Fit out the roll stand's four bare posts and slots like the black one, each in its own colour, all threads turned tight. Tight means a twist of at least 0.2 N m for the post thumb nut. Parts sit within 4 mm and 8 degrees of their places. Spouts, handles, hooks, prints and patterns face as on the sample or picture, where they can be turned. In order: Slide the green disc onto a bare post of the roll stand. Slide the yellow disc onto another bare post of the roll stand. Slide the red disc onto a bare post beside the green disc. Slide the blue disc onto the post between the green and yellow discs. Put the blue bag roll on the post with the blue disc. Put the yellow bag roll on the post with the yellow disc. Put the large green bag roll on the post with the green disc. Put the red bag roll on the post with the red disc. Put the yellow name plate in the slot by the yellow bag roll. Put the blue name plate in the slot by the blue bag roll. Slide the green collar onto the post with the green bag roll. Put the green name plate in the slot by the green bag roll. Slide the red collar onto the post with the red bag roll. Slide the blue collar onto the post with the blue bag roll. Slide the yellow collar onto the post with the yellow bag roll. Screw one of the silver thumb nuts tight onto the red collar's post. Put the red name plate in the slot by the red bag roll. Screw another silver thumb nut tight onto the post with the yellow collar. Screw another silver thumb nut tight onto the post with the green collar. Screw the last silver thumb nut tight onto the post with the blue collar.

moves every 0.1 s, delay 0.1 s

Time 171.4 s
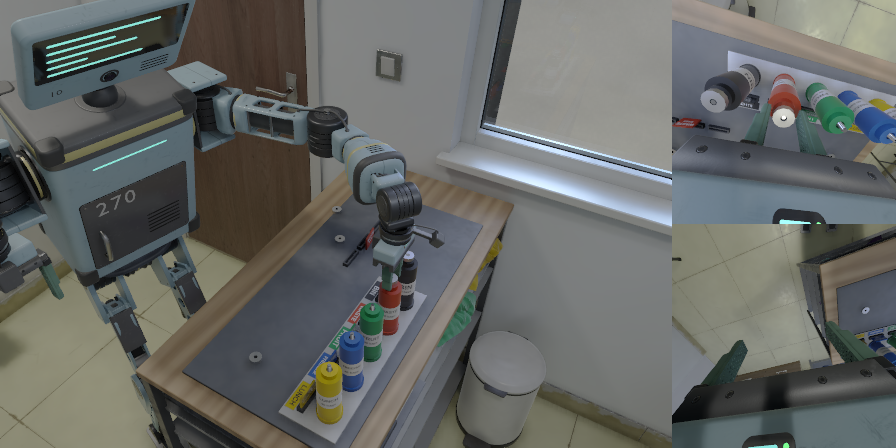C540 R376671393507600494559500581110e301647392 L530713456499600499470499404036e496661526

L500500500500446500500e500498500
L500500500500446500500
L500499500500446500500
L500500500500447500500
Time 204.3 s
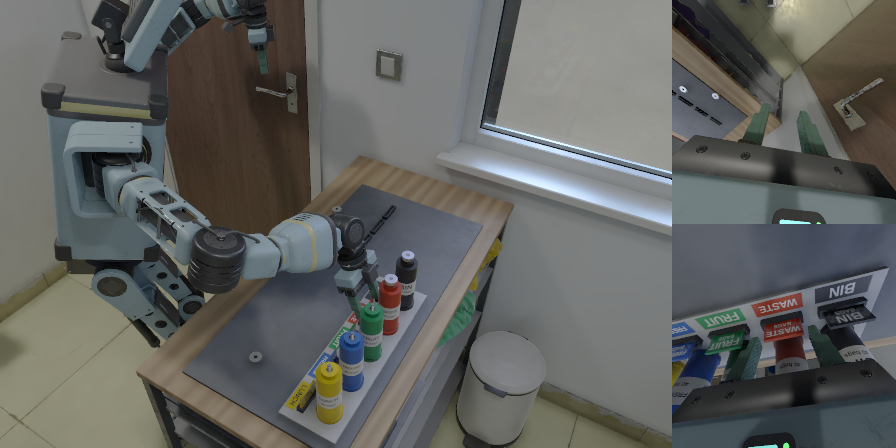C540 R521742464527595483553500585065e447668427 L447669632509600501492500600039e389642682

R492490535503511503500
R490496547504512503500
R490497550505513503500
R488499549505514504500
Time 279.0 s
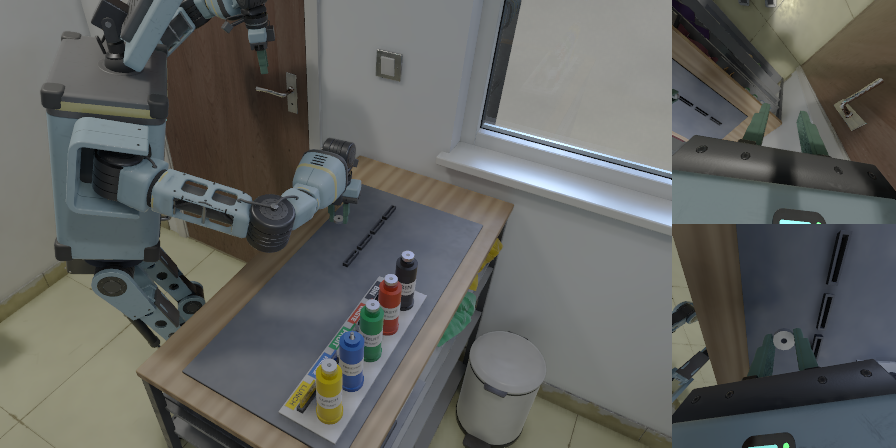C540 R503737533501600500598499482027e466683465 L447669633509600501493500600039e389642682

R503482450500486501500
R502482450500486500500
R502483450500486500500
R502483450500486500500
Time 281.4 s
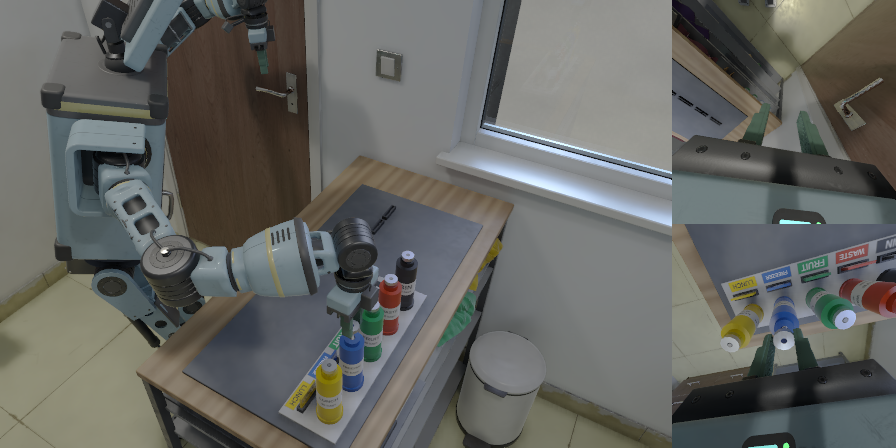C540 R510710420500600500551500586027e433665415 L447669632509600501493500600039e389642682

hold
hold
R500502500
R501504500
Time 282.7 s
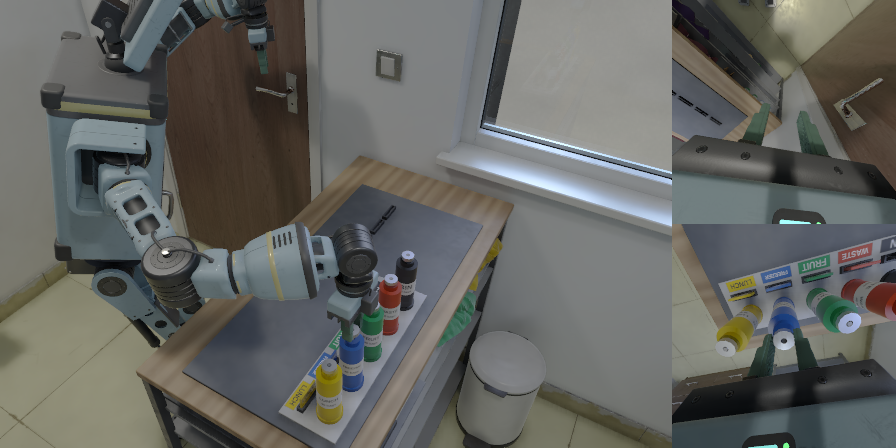C540 R510713420500600500551500586027e433665415 L447669633509600501493500600039e389642682

R500504500500517500500
R500504500500520500500
R500503500500532500500e500497500
R500502500500544500500
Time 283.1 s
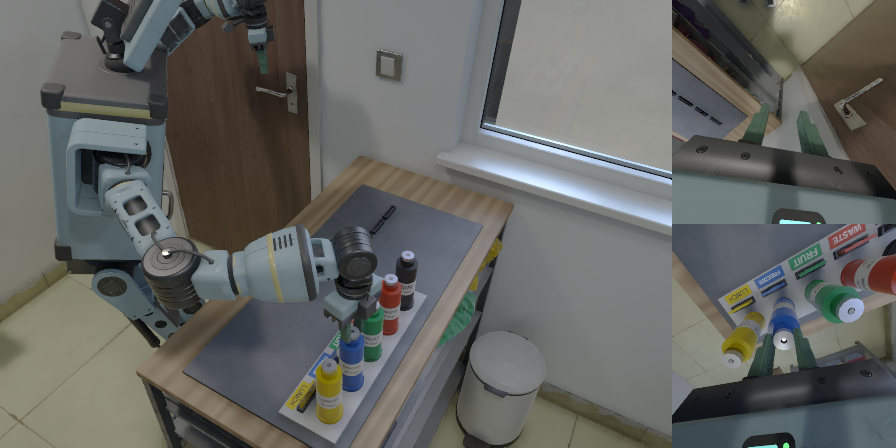C540 R510714420500600500576500565027e433665415 L447669633509600501493500600039e389642682

R500502500500550500500
R500502500500551500500
R500502500500551500500
R500502500500551500500
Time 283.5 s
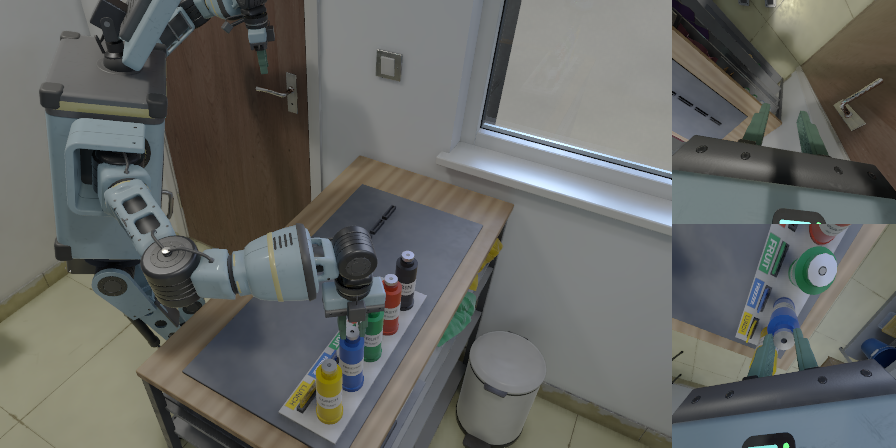C540 R510714420500600500600500505027e433665415 L447669633509600501492500600039e389642682

R500502500500550500500
R500502500500551500500
R500502500500551500500
R500502500500551500500
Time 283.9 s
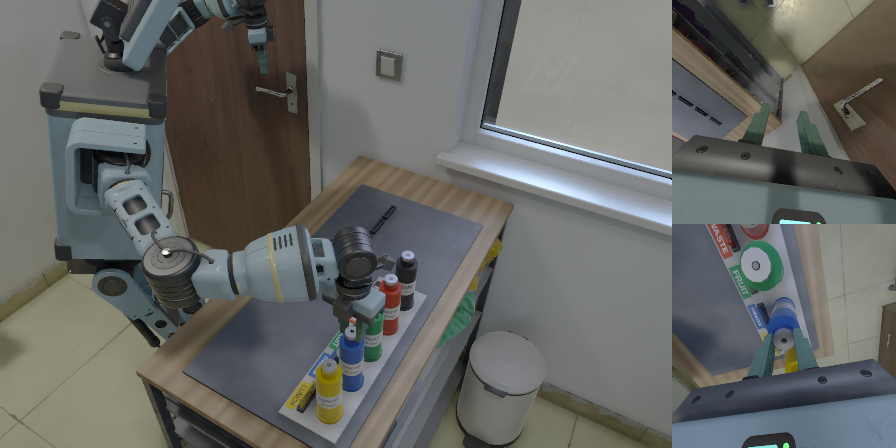C540 R510714420500600500568500427027e433666415 L447669633509600501493500600039e389642682

R500502500500551500500
R500502500500551500500e499498499
R500502500500551500500
R500502500500551500500
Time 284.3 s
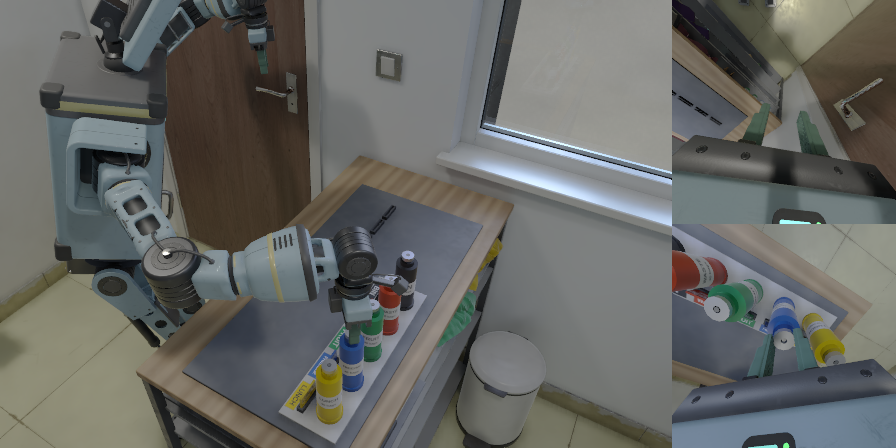C540 R510714420500600500497500400027e433666415 L447670633509600501493500600039e389643682

R500502500500551500500
R500502500500551500500
R500502500500551500500
R500502500500551500500
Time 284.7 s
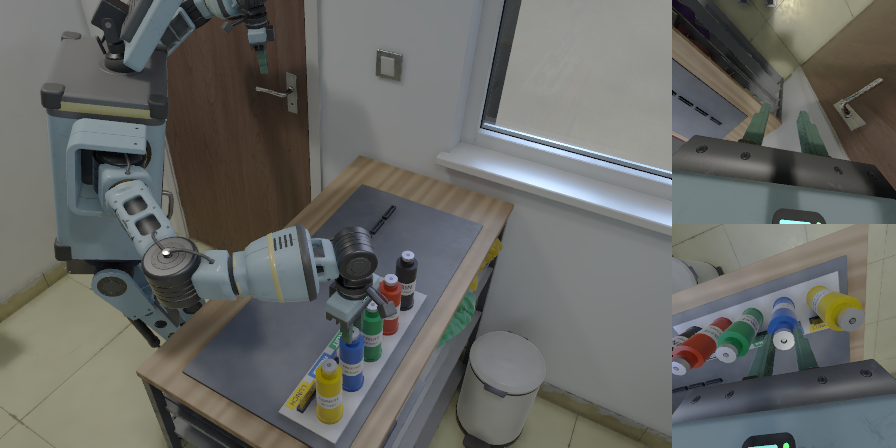C540 R510714420500600500428500430027e433666415 L447669633509600501493500600039e389642682

R500502501500551500500
R500502501500551500500
R500502501500551500500
R500502500500550500500e499498500
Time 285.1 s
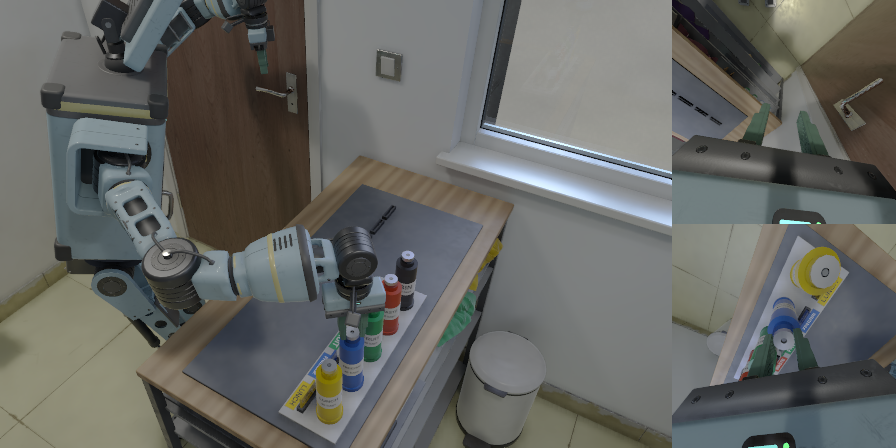C540 R510714420500600500400500501027e433667415 L447669632509600501493500600039e389642682

R500502500500551500500
R500502500500552500500
R500502501500551500500
R500502501500543500510
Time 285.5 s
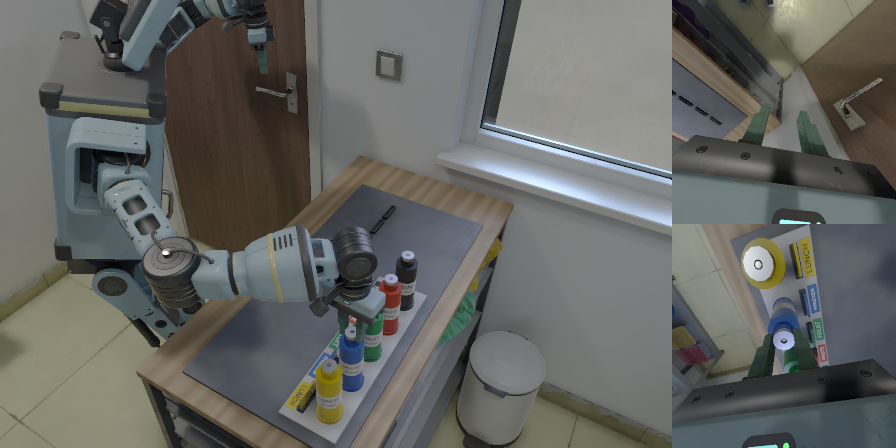C540 R510715420500600500430500571027e433666415 L447669633509600501492500600039e389642682

R500502500500506500500
R500501500500467500500
R500499500500450500500
R500500500500447500500
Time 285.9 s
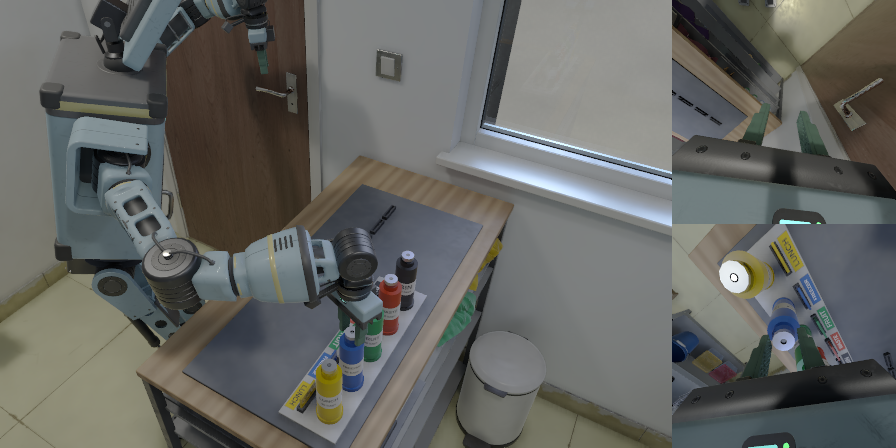C540 R510715420499600500424500565037e433666415 L447669633509600501492500600039e389642682

R500500500500446500500
R500500500500446500500
R500500500500446500500
R500500500500446500500e500496499
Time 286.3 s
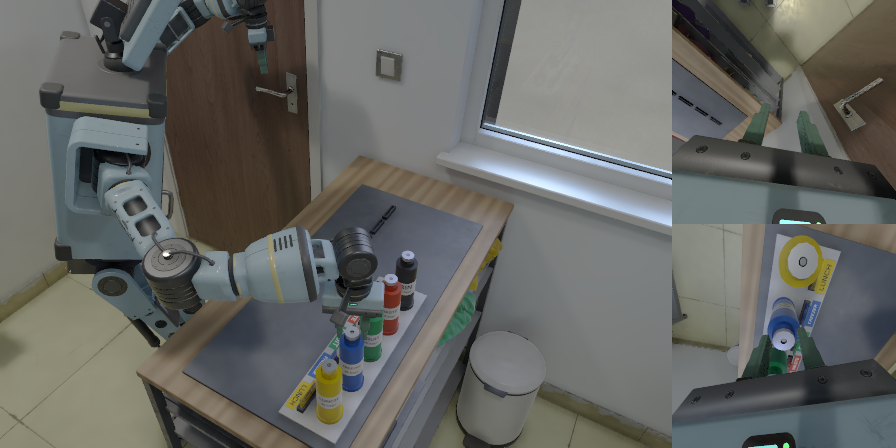C540 R510715420499600500401499489037e433667415 L447669633509600501493500600039e389642682

R500500500500446500500
R500499500500446500500
R500499500500447500500
R500500500500447500500
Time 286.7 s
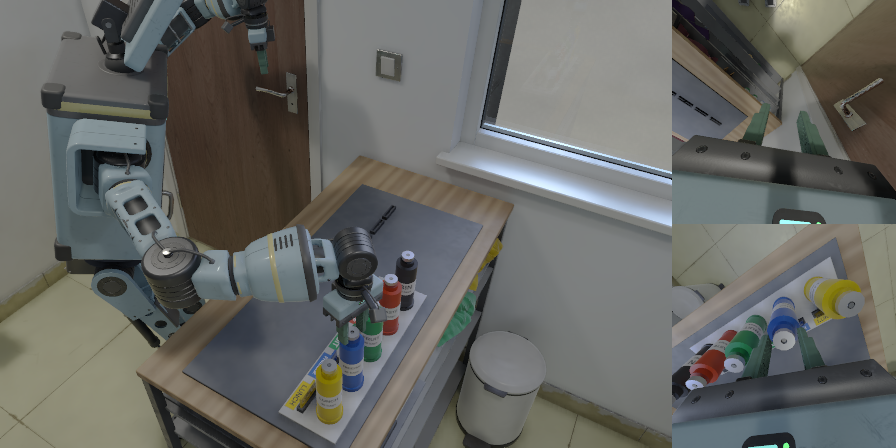C540 R510715420500600500432500426037e433666415 L447669633509600501493500600039e389642682

R500500500500446500500
R500500500500446500500
R500500500500446500500
R500500500500446500500
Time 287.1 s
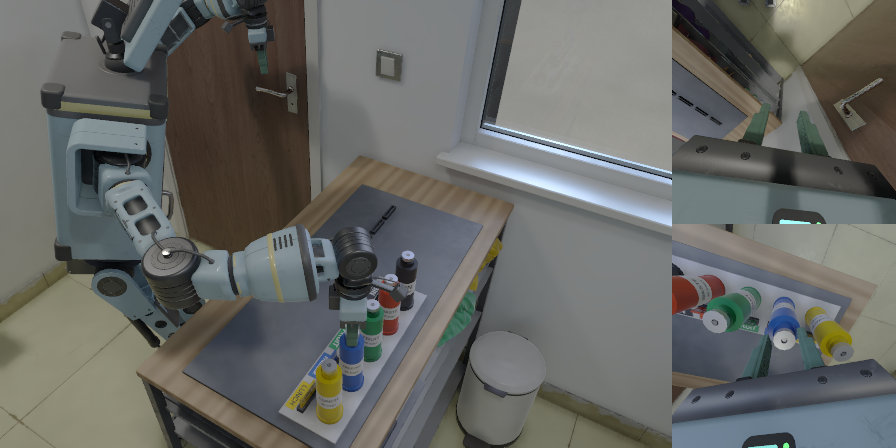C540 R510715420500600500518500402037e433666415 L447669633509600501493500600039e389642682

R500500500500447500500
R500500500500447500500
R500500500500446500500
R500500500500446500500e500496500
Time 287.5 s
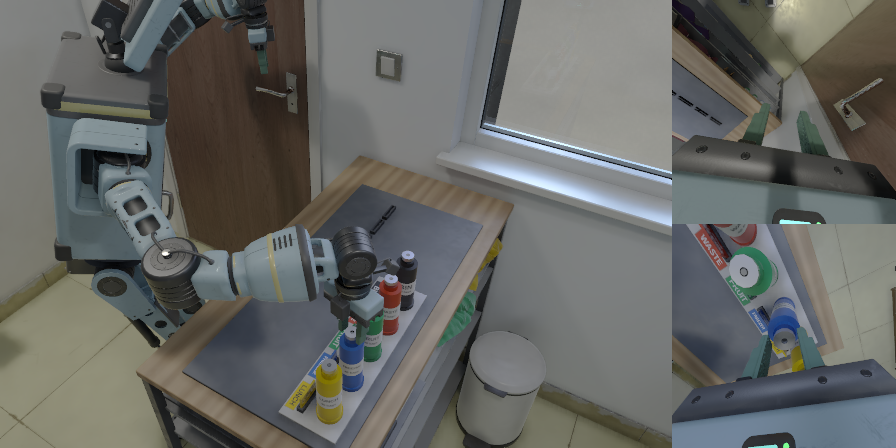C540 R510715420500600500584500445037e432666415 L447669633509600501492500600039e389642682

R500500500500446500500
R500499500500447500500
R500501500500446501500
R500500500500446500500
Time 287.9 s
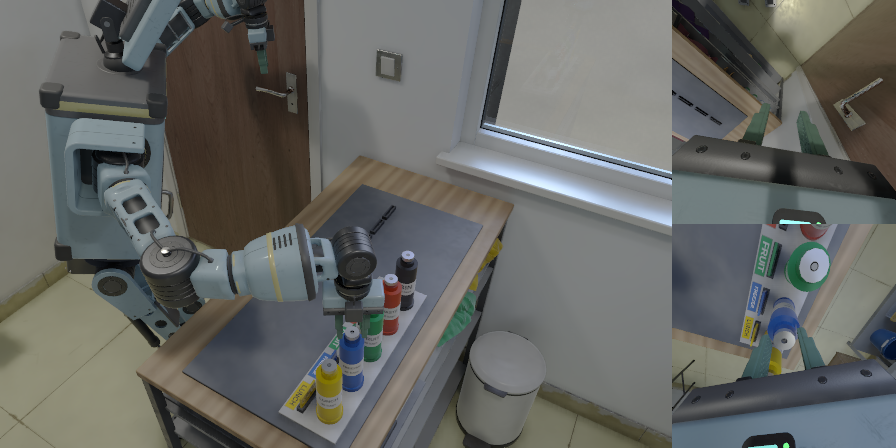C540 R510715420500600500597500524037e433665415 L447669633509600501492500600039e389642682

R500500500500446500500
R500499500500446500500
R500500500500447500500
R500500500500450500500
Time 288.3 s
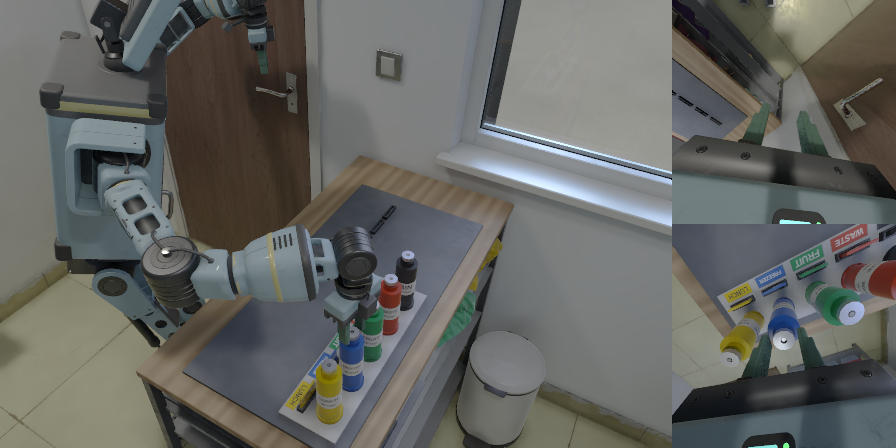C540 R510714420500600500549500587037e432665415 L447669633509600501492500600039e389642682

R500500500500469500500
R500500500500489500500
hold
hold
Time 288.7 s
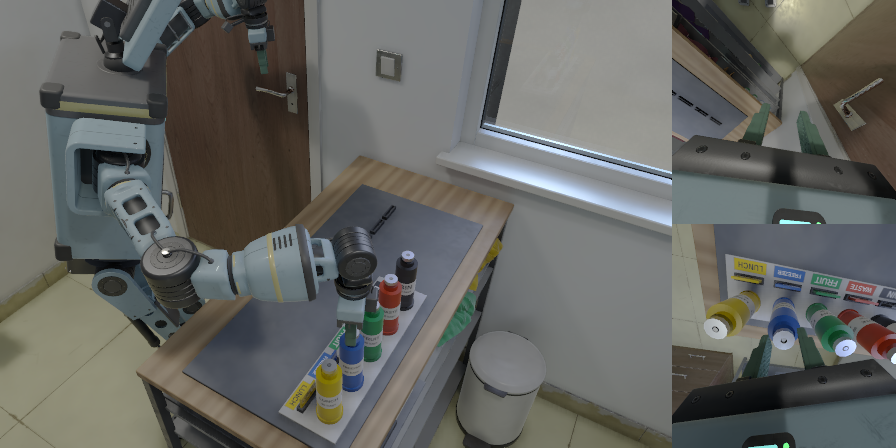C540 R510714420500600500513500599037e432665415 L447669633509600501493500600039e389642682

R500500500500523500481
R500500500500546500500
R500500500500554501500
R500501500500554501500e500496500
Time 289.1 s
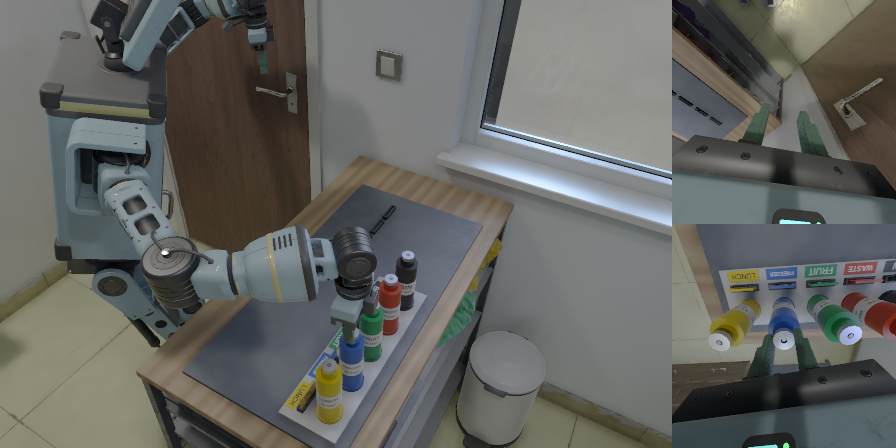C540 R510714420500600500554500584027e433666415 L447669632509600501493500600039e389642682

R500501500500554500500
R500501500500554500500
R500501500500553500500
R500501500500553500500
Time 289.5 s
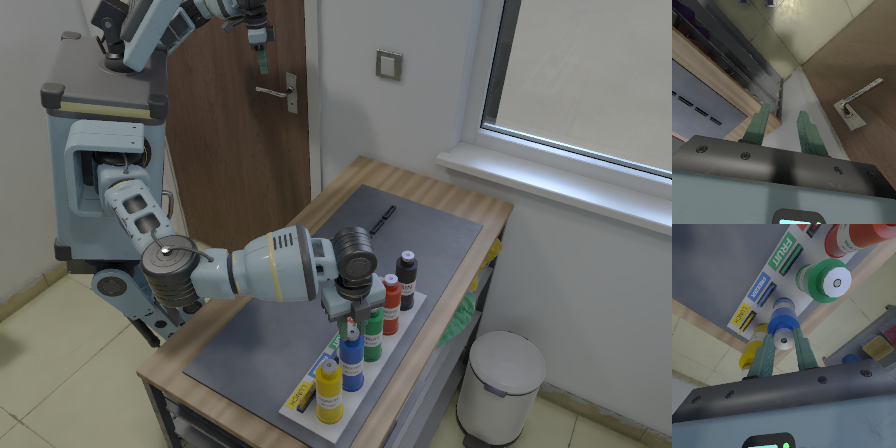C540 R510714420500600500598500518027e432665415 L447669633509600501493500600039e389642682

R500501500500554500500
R500501500500554500500
R500501500500554500500
R500501500500554500500
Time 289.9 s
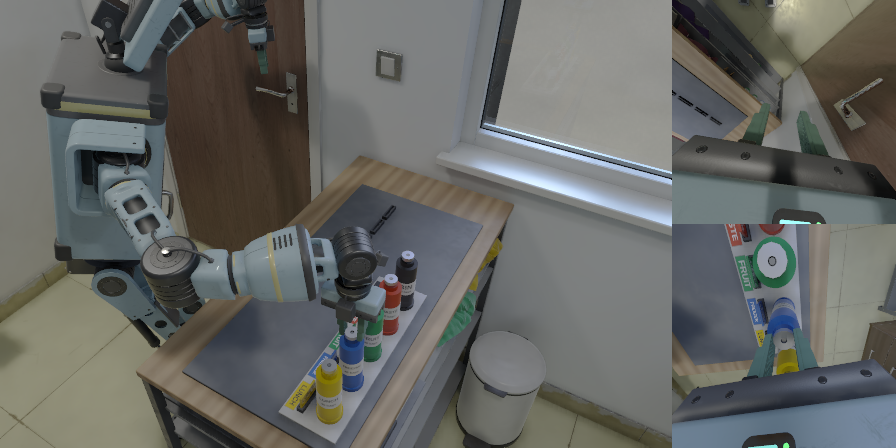C540 R510714420500600500580500441027e432665415 L447669633509600501493500600039e389642682

R500501500500554500500
R500501500500554500500
R500501500500554500500
R500501500500554500500
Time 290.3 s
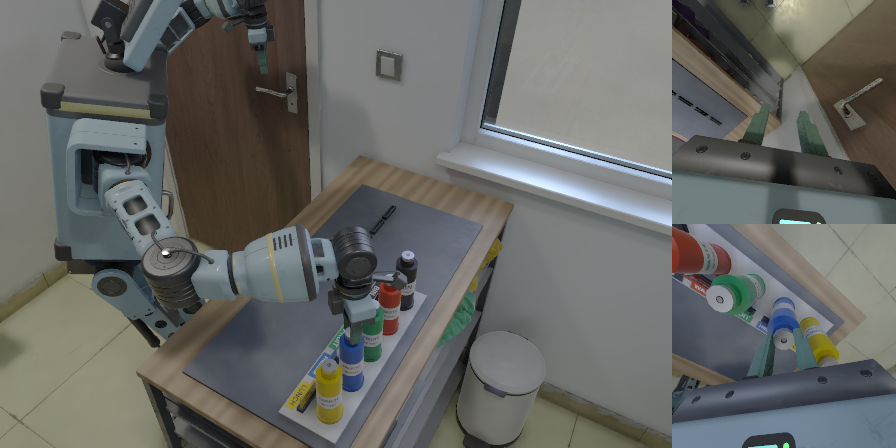C540 R510714420500600500521500402027e433666415 L447669633509600501492500600039e389642682

R500501500501553500500
R500501500501553500500
R500501500500554500500e500497500
R500501501500554500500
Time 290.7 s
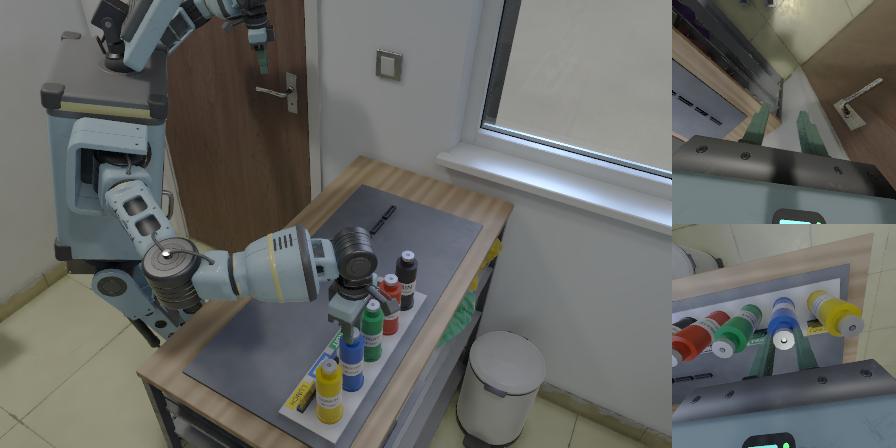C540 R510715420500600500435500424027e433666415 L447669633509600501492500600039e389642682

R500501501501554500500
R500501500500554500500
R500501500500554500500
R500501500500554500500
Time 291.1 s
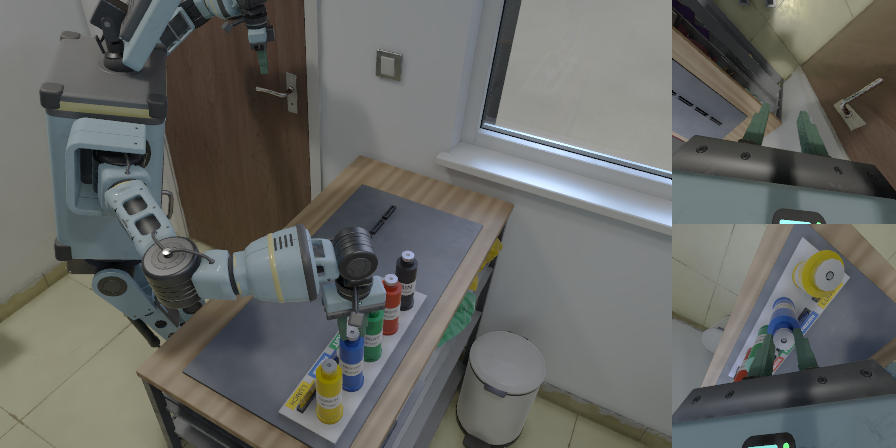C540 R510715420499600500401499485027e433666415 L447669633509600501492500600039e389642682

R500501501500554500500
R500501501500554500500
R500501500500553500500
R500501500500546500510
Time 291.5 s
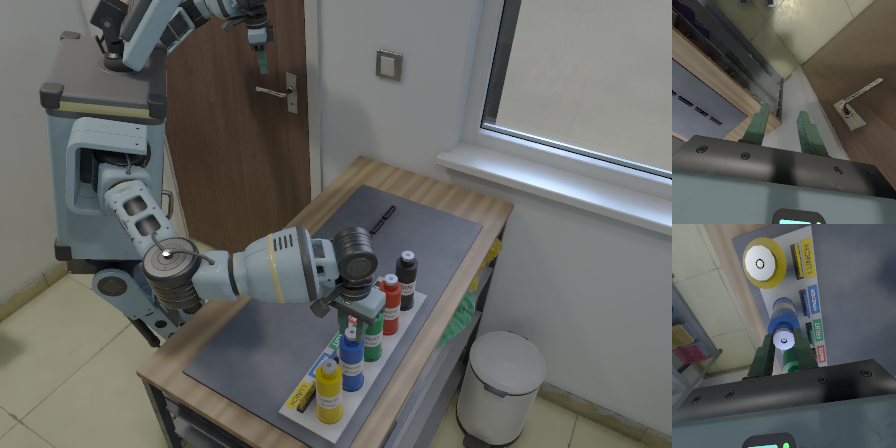C540 R510715420499600500429499570027e433667415 L447669632509600501493500600039e389642682

R500501500500509500509
R500501500500468500500
R500500500500450500500
R500499500500446500500e499496499
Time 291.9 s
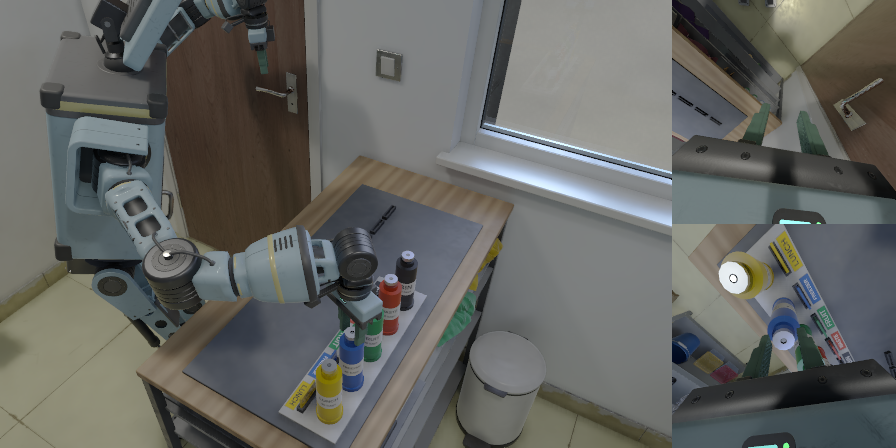C540 R510715420499600500425499566036e433667415 L447669633509600501493500600039e389642682

R500499500500446500500
R500500500500447499500
R500500500500446500500
R500500500500446500500
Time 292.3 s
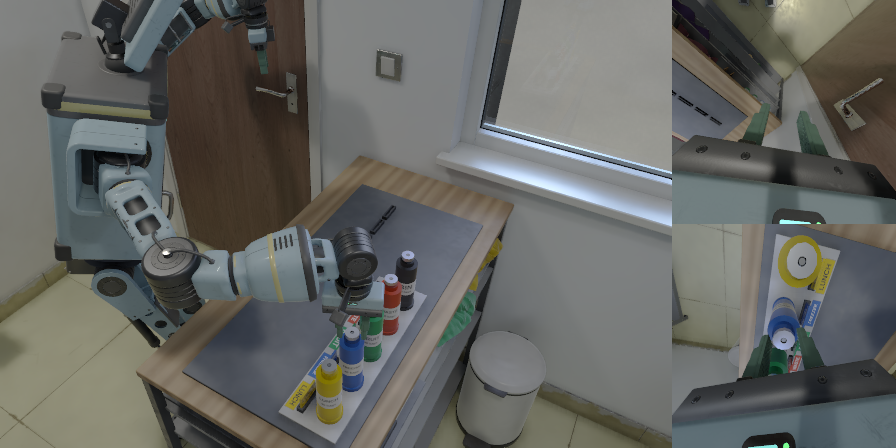C540 R510715420500600500400500490036e433666415 L447669633509600501493500600039e389642682

R501500500500446500500
R500500500500446500500
R500500500500447500500
R500500500500447500500
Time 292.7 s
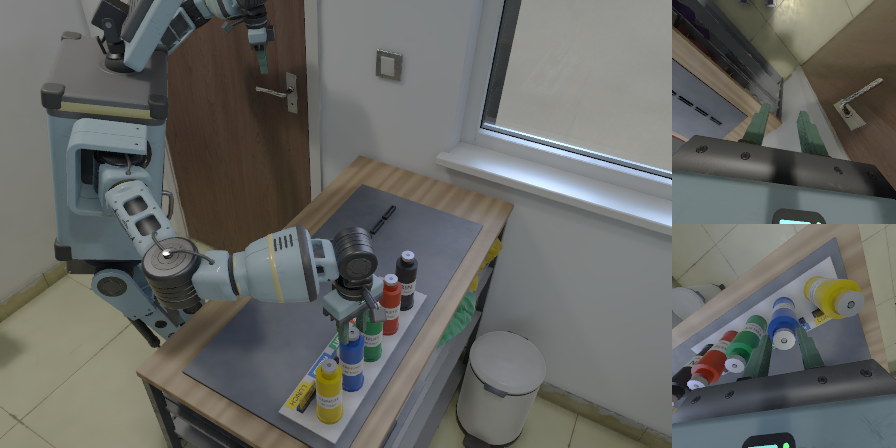C540 R510715420500600500439500420036e433666415 L447669633509600501493500600039e389642682

R500500500500446500500
R500500500500446500500
R500500500500446500500e500496500
R500500500500447500500
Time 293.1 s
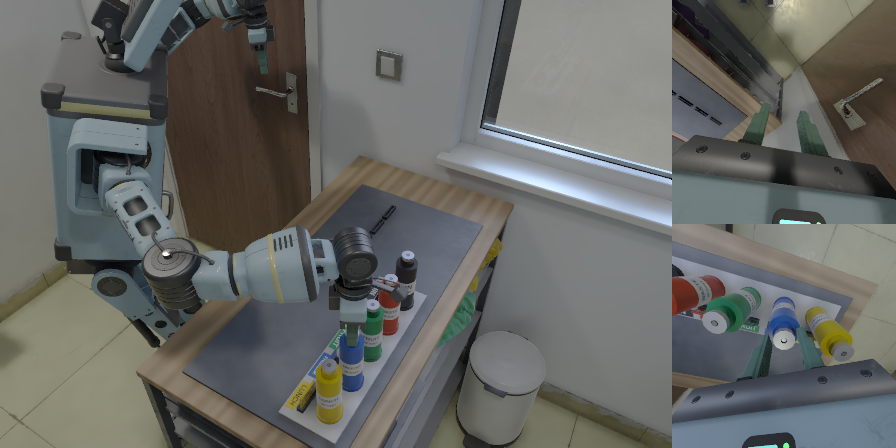C540 R510715420499600500516500401036e433666415 L447669633509600501492500600039e389642682

R500499500500446500500
R500501500500446500500
R500500500500446500500
R500500500500447500500
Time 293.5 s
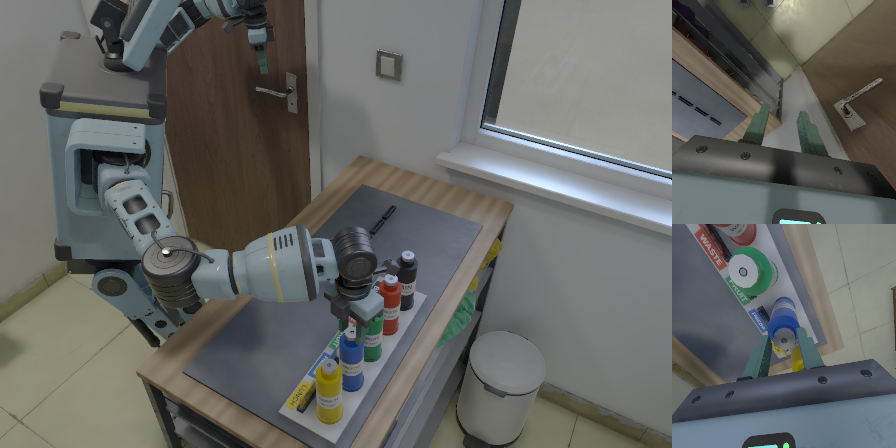C540 R510715420500600500583500445036e432665415 L447669633509600501492500600039e389642682

R500500500500447500500
R500500500500446500500
R500500500500446500500
R500500500500447500500
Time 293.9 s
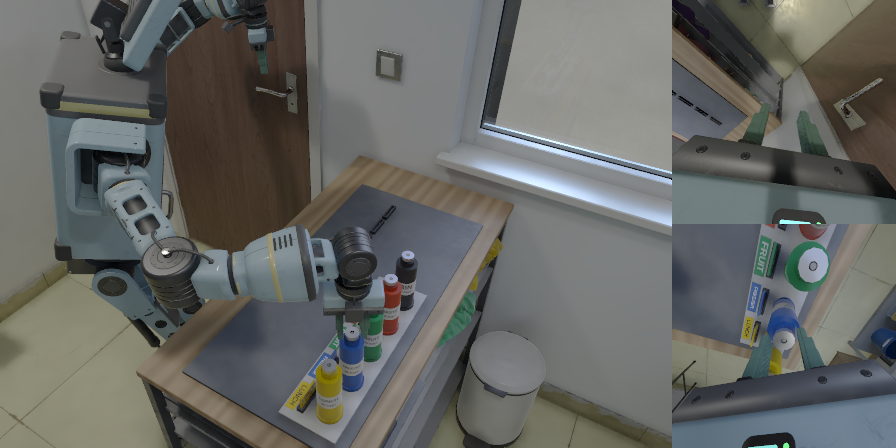C540 R510715420500600500597500523036e432666415 L447669633509600501493500600039e389642682

R500500500500446500500
R500500500500446500500
R500500500500446500500
R500500500500450500500e501496500
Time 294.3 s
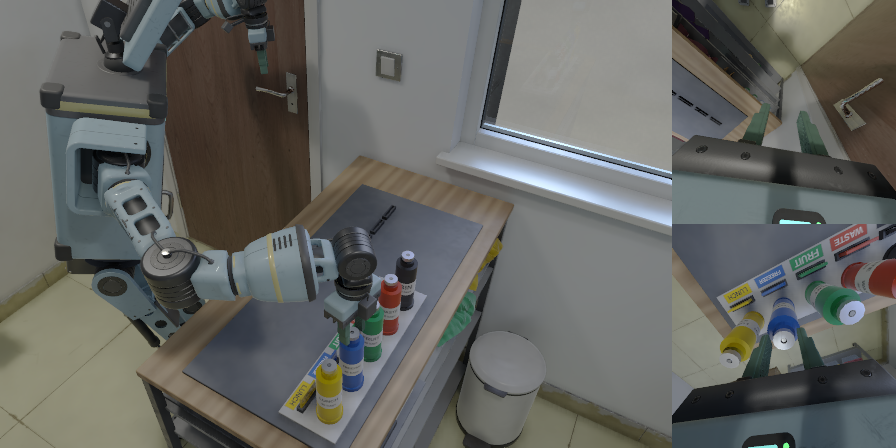C540 R510715420500600500550500587036e432666415 L447669633509600501493500600039e389642682

R500500500500469500500
hold
hold
hold
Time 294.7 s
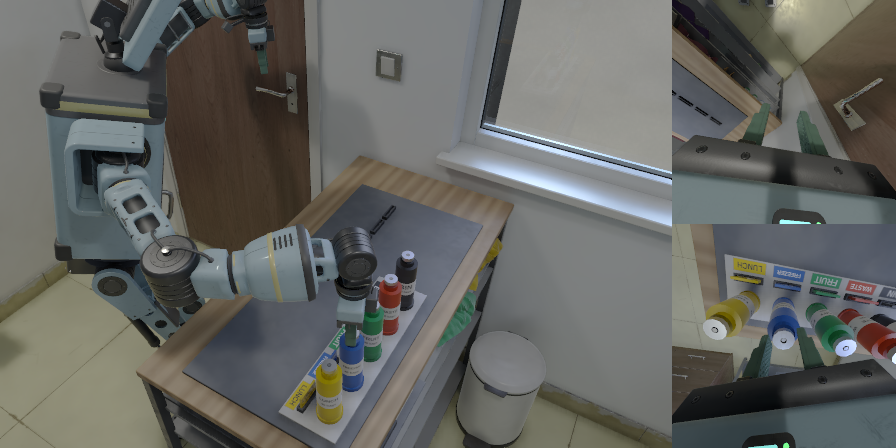C540 R510715420500600501514499599036e432665415 L447669633509600501493500600039e389642682

R500500500500523500482
R500500500500545501500
R500500500500553501500
R500500500500554500500
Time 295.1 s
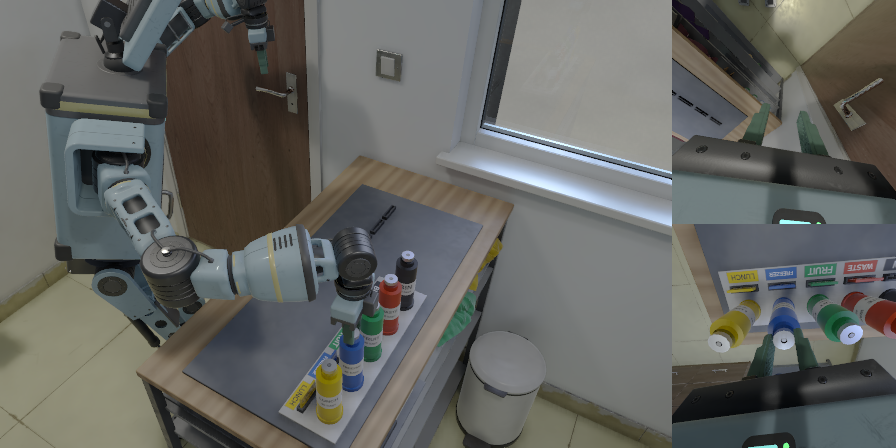C540 R510715420500600501555500584027e433665415 L447669632509600501493500600039e389642682

R500500500500554500500
R500500500500553501500
R500500500500554501500
R500500500500554501500
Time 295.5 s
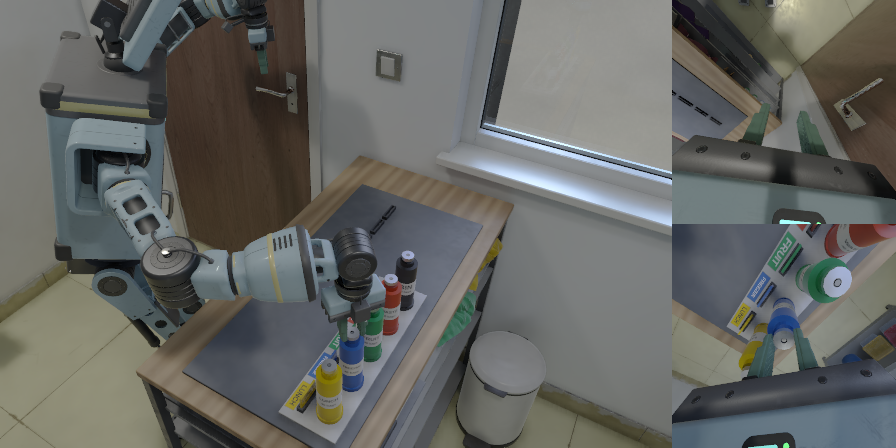C540 R510715420500600500598500517027e432666415 L447669633509600501493500600039e389642682

R500500500500553501500
R500500500500554501500
R500500500500554501500
R500500500500554501500e500496500
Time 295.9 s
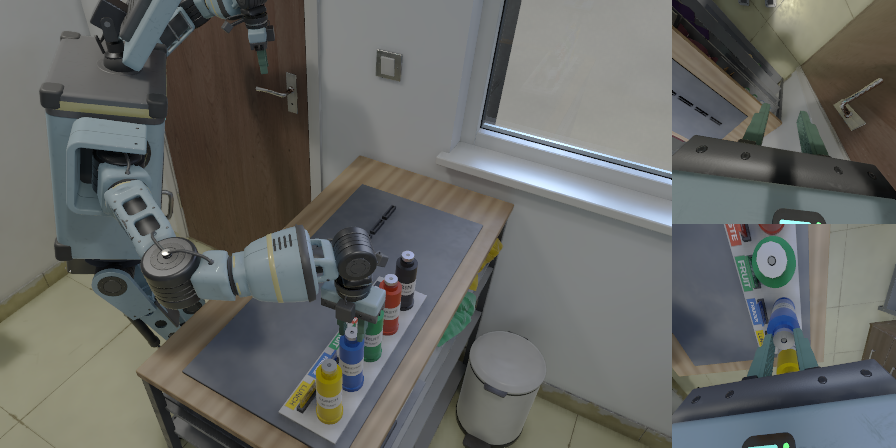C540 R510715420500600500580500440027e432666415 L447669633509600501492500600039e389642682

R500500500500553500500
R500500500500553500500
R500500500501554500500
R500500500501554500500
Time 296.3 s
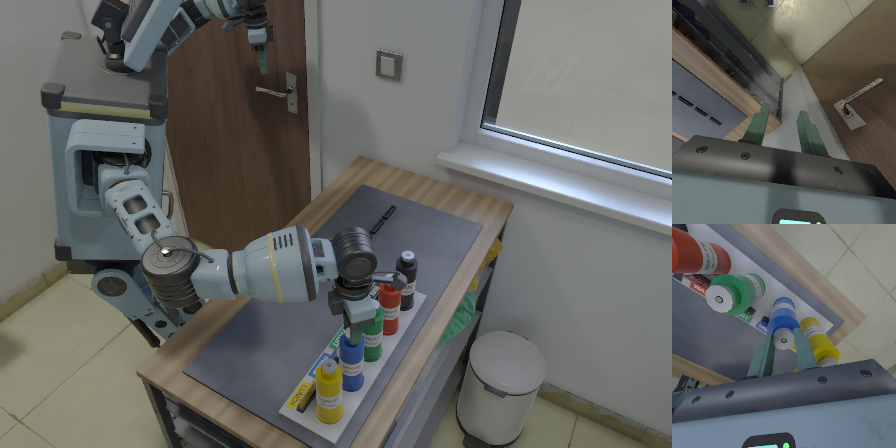C540 R510715420500600500511500401027e432665415 L447669632509600501493500600039e389642682

R500500500501554500500
R500500500501554500500
R500500500501553500500
R500500500500553500500
